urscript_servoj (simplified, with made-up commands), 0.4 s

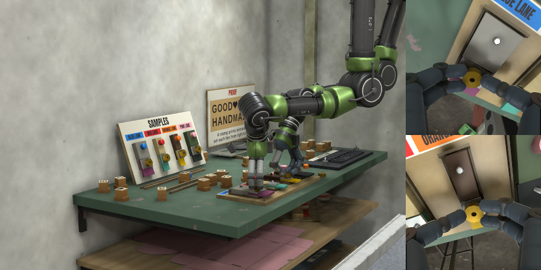R joints -67 14 72 9 -49 165, 278 266 34, 0 -5 -100, -21 -98 5, 16, tips 0 -17 128, 12 16 130, -12 16 130. L joints 58 -8 98 31 -109 61, 279 445 34, -3 5 -100, 40 -91 -6, 17, tips 0 18 128, 12 -17 130, -12 -16 130. Torso joints 816. Base. Camera -493 1823 435, 56 -81 -16, -82 -57 -1
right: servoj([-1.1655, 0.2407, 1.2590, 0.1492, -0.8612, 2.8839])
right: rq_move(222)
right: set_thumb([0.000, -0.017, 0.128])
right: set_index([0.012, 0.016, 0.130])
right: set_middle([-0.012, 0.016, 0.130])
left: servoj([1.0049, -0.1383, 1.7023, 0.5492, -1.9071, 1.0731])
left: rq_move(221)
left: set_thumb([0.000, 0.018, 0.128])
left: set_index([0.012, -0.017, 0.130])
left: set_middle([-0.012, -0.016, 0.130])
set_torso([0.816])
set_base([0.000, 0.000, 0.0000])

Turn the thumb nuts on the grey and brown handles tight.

right: servoj([-1.1346, 0.2533, 1.2479, 0.3513, -0.9351, 2.5298])
right: rq_move(217)
right: set_thumb([0.000, -0.020, 0.128])
right: set_index([0.012, 0.018, 0.130])
right: set_middle([-0.012, 0.018, 0.130])
left: servoj([1.0281, -0.1782, 1.7484, 0.6105, -1.7718, 1.2930])
left: rq_move(215)
left: set_thumb([0.000, 0.020, 0.129])
left: set_index([0.012, -0.019, 0.130])
left: set_middle([-0.012, -0.019, 0.130])
set_base([0.000, 0.000, -0.0001])
